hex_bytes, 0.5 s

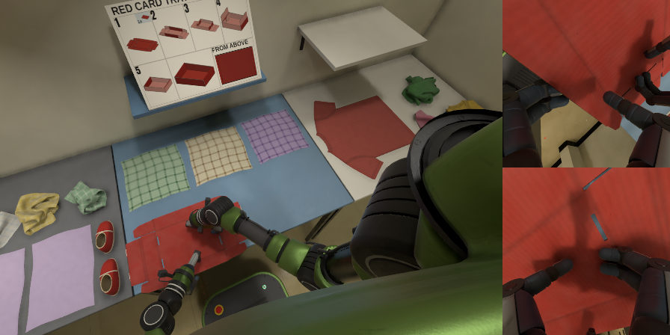R -176 937 268, -2 100 0, 100 2 -7, 34, tips 0 -26 129, 12 24 130, -12 25 130. L -194 918 124, 14 89 43, 29 -45 85, 44, tips 0 31 129, 12 -30 130, -12 -30 131. Base. Camera 940, 0 86 51, 100 0 0

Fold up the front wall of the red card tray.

800800800800800800A038007F3801800800800800800800840885795800800800C45800800800800800800800800800800800800
